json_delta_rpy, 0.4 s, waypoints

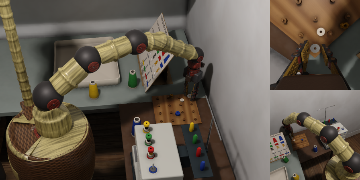R 811 48 34, -1 1 -100, -40 92 1, 35. Base. Camera -168 -1185 1521, 33 65 -69, 89 -46 0

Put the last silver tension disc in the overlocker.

{"arm": {"position": {"x": 0.7, "y": 0.4, "z": 0.0}, "rotation": {"roll": -0.1, "pitch": 0.1, "yaw": 0.0}, "grip": 0.18}, "base": {"forward": 0.1, "left": 0.0, "turn_left": 0.0}}
